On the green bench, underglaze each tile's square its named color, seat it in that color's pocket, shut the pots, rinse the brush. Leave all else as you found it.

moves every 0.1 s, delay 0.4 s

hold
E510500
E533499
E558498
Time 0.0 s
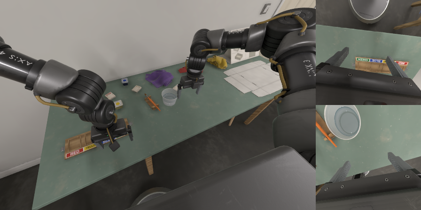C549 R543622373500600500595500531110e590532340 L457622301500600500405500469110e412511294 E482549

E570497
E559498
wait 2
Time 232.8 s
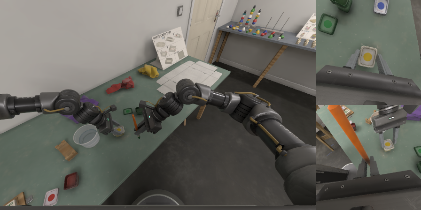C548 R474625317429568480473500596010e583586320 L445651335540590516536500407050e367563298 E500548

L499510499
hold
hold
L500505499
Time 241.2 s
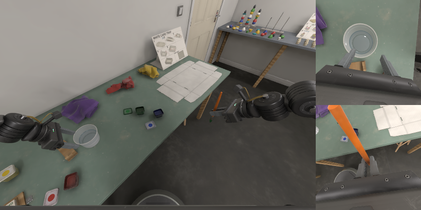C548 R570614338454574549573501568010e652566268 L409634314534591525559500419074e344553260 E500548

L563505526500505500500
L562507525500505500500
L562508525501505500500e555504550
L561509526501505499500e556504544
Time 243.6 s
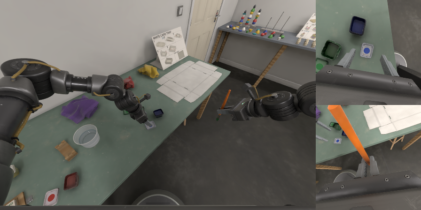C548 R574614339457574551576500564010e653566267 L486643347538591517541500409074e404555322 E500548

L505528505501499500500
L505523503501499500500
L504518501
L502511501
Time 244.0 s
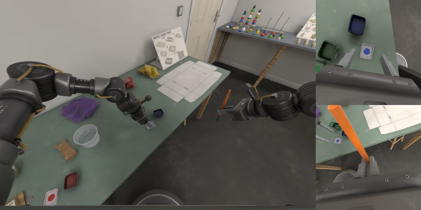C548 R574614339457574551576500564010e653566267 L487650348538591517542499409074e406562323 E500548

hold
hold
hold
L500499500500500500460
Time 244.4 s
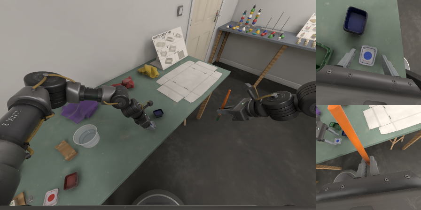C548 R574614339457574551576500564010e653566267 L489659349538591518543500410074e409568323 E500548

L500499500500500500460
L500500500500500500460
L500500499500500500460e501496501
L500500499500500500460
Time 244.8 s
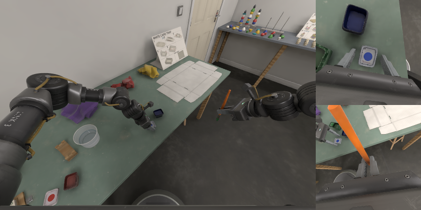C548 R574614339457574551576500564010e653566267 L489659349538590518543500410074e409568323 E500548

L500500500500500500490
L500500500500500500490
L500500500500500500490
hold
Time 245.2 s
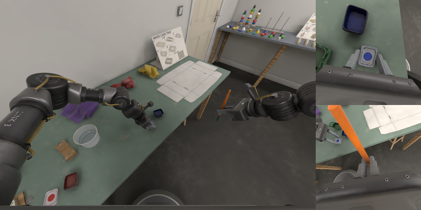C548 R574613339457574551576500564010e653566267 L489659349538590518543500410050e410567323 E500548

hold
hold
hold
L499490500
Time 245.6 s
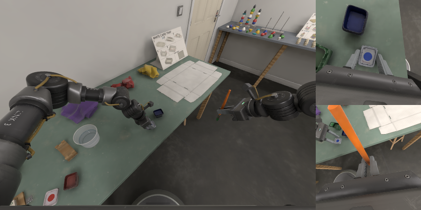C548 R574613339457574551576500564010e653565267 L490659349538590518543500410050e410567323 E500548

L499479500
L500471500
L500470502
L495474514500502500500
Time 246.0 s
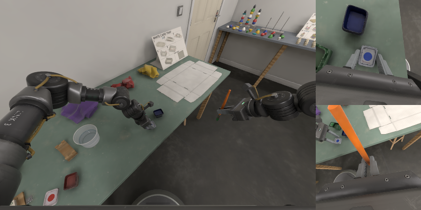C548 R574613339457574551576500564010e653565267 L489659349538591518543500410050e409566323 E500548

L491480526500503500500
L490486530500503500500
L492490526500503500500
L495494516
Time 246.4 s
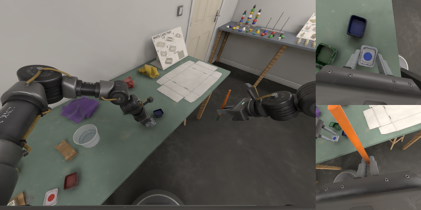C548 R574613339457574551576500564010e653566267 L489648350539590518543500410050e408558323 E500548

hold
hold
hold
hold
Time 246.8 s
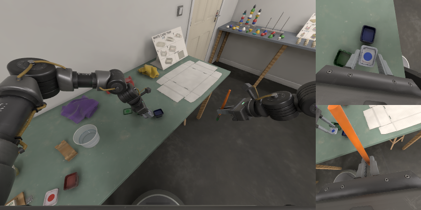C548 R574613339457574551576500564010e653565266 L486642361539590517539500408050e408555323 E500548

L511502504501500503500
L523504508502500505500
R501500500 L533505511503500507500
L535507511504499508500
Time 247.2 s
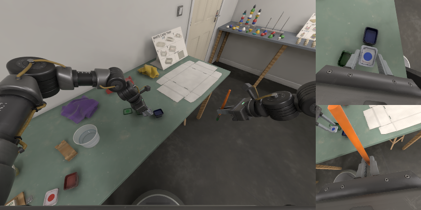C548 R574613339457574551576500564010e653566267 L485642361539590517539500408050e408555323 E500548

L532507510504500507500
L525507509503500506500
L513508506
L504510503
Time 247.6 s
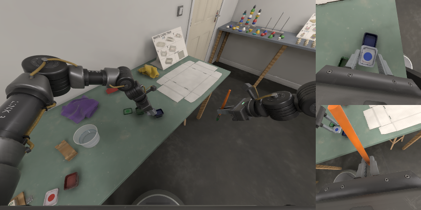C548 R574613339457574551576500564010e653565267 L495644365533593519538505408050e424555327 E500548

L497509502
L496505502
L496502502
L496501501
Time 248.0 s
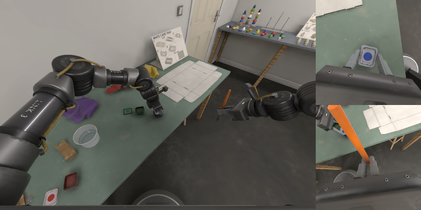C548 R574613339457574551576500564010e653565267 L503647368526594522538511408050e435557327 E500548

L497501501499500498500
L498502500498500495500
L499502500497500493500
L500502500497500493500
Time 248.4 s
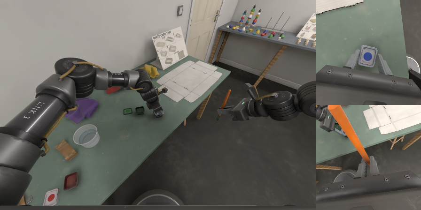C548 R574613339457574551576500564010e653565267 L502649369526594522538511408050e434558327 E500548

L500502501497500493500
L500502500497500494500
hold
hold
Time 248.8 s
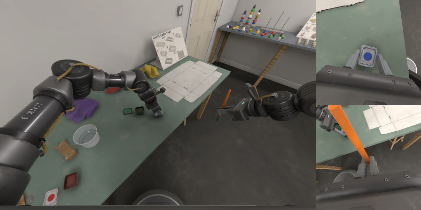C548 R574613339457574551576500564010e653565267 L502650369533592519538506408050e430560327 E500548

L500501500
hold
hold
L500504499
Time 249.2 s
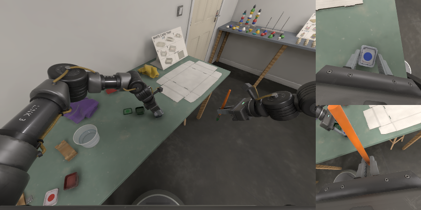C548 R574613339457574551576500564010e653565267 L502651369539591517539500408050e427562327 E500548

L500507499
L500511499
L500513499
L500513499
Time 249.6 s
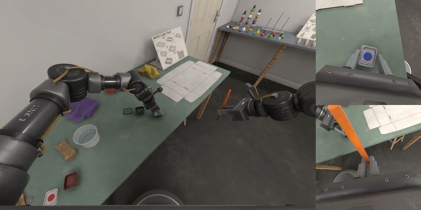C548 R574613339457574551576500564010e653565267 L501651369539591517539500408050e427562327 E500548

L500511499499500500500
hold
hold
L499505499
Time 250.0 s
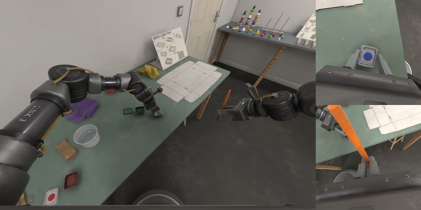C548 R574613340457574552576500564010e653566267 L502652370539590518539501408050e427563327 E500548

L499501499499500501510
hold
L500500500
hold
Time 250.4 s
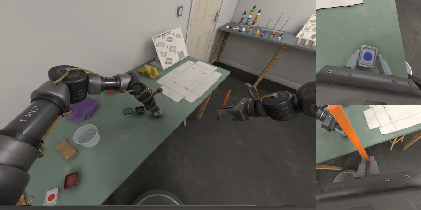C548 R574613340457574552576500564010e653566267 L502652370540590518539501408050e427564327 E500548

hold
L500498499
L500497500500500500460
L500498500500500500460
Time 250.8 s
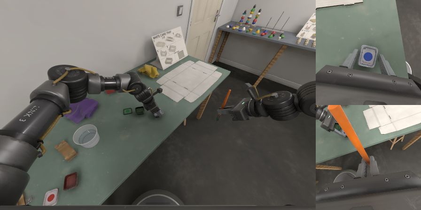C548 R574613339457574551576500564010e653565267 L501652369539590517539501408060e427563326 E500548

L500499500500500500460
L500500500500500500460
L500499500500500500490
L498494499500500500490
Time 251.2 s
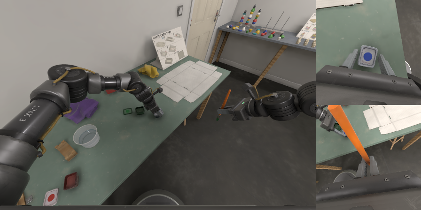C548 R574613339457574551576500564010e653565267 L502651369539591517539500408055e427563326 E500548

L496489498500500500490
L491489496
L488493495
L490497496
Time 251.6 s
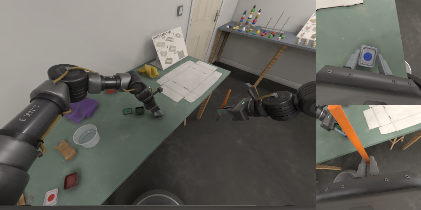C548 R574613339457574551576500564010e653565267 L502651369539591517539500408050e426562326 E500548

hold
hold
hold
L500500500
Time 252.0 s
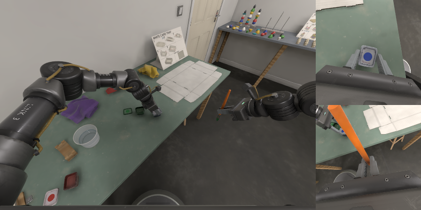C548 R574613339457574551576500565010e653565267 L498647367539591517539501408050e422560326 E500548

hold
hold
hold
L500487500e499486500
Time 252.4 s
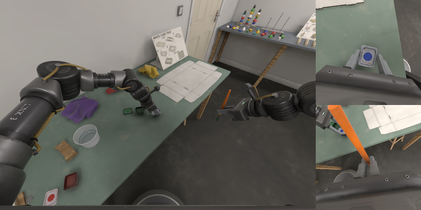C548 R574613339457574551576500564010e653565267 L498647367539591517539500408050e422560326 E500548

L500472500e497479501
L500459500e495471500
L497456499
L479459498500495500500
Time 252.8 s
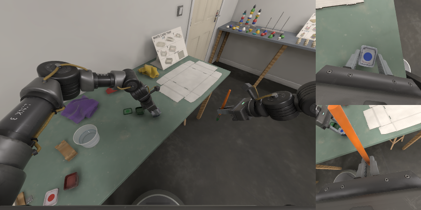C548 R574613339457574551576500564010e653565267 L498647367539591517539500408050e422558326 E500548

L460468495499489500500
L443481493499485500500
L434492493500483500500
L431498493500482500500
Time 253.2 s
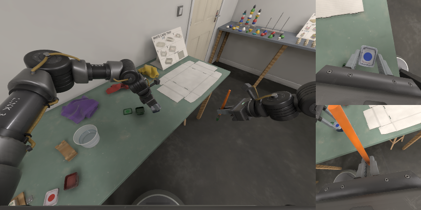C548 R574614339457574551576500564010e653566267 L497631367539590517539501408050e417547325 E500548

L431500492500481500500
L433499492499481500500e449498471
L433499492499481500500e453497469
L431499492500481500500e455497466
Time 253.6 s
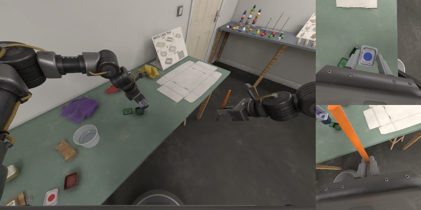C548 R574614339457574551576500565010e653566266 L473625365534590525558501419050e395544318 E500548

L431500491500482500500
L431500491500482500500
L431500492500482501500
L432501492500482501500
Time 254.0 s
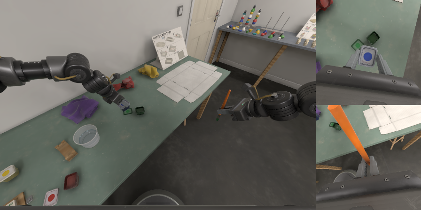C548 R574614339457574551576500565010e653566266 L445624361527590533578500437050e375543305 E500548

L432501491500481500500
L432501491500481500500e475501463
L430501491500481500500
L431501491500482501500
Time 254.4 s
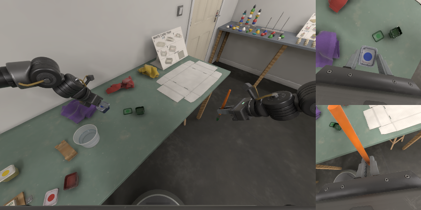C548 R574613339457574551576500565010e653565267 L417624358518590539591500459050e360545290 E500548

L431502490499481501500
L432502491500481501500
L431503491500481500500
L431503490500482500500
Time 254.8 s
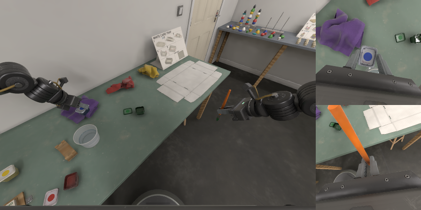C548 R574613339457574551576500564010e653565267 L389624354507590542599499484050e350546274 E500548

L431503490500482501500
L432503490500482501500e496501487
L432503490500481501500e497500491
L432503491500481501500e499500496
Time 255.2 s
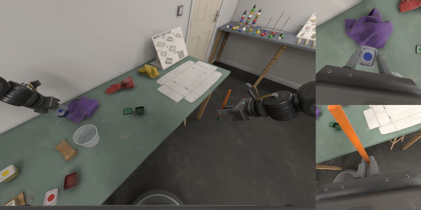C548 R574613339457574551576500564010e653565267 L361626350496591542599499511050e345549263 E500548

L432504490500481501500
L433506491500482501500
L436511491500483501500
L458527494500488501500
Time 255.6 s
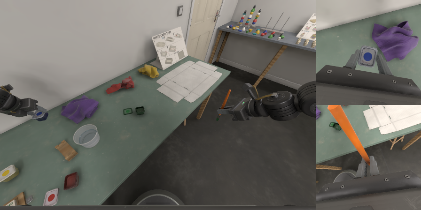C548 R574614339457574551576500564010e653566267 L333627346485591539593500536050e344550259 E500548

L481542498
L496545500
L501539501
L502528500
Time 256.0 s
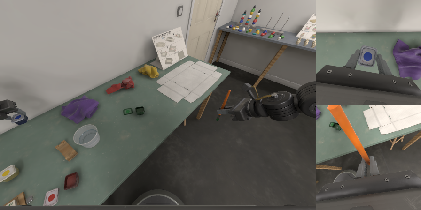C548 R574614339457574551576500564010e653566267 L307631342476591534582500557050e346553264 E500548

L502519500
L501509500
L501503500500500500520
hold
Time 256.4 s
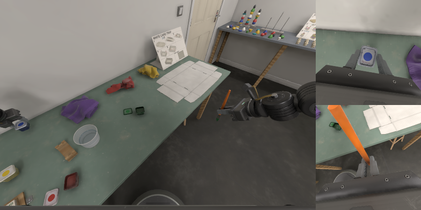C548 R574614339457574551576500564010e653566266 L304648342474591533580501560050e347559268 E500548

hold
hold
hold
hold
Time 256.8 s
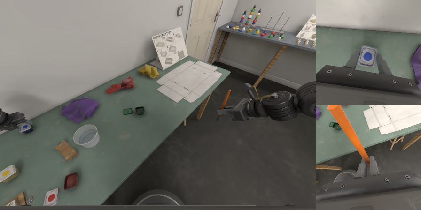C548 R574614339457574551576500564010e653566267 L304652342475591534580501559058e348561269 E500548

hold
hold
L501499501
hold
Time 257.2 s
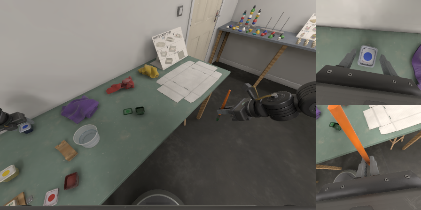C548 R574614339457574551576500564010e653566267 L304652342475591534580501559070e348561269 E500548

hold
hold
L500486499
L501471498500500500504
